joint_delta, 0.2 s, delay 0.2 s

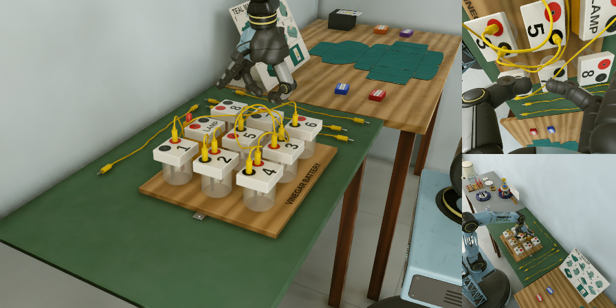R joints 7 3 4 116 -9 62 22, 545 -63 176, -2 -13 -99, 94 -35 2, 20, tips 0 -23 158, 30 121 160, 0 20 160, -30 121 160. Torso joints 265. Base. Camera 215 894 598, 35 -80 -50, -92 -40 0

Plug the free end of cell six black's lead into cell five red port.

R504607523368542498668501t500500500i500503497m500501500r500504496 B500500500
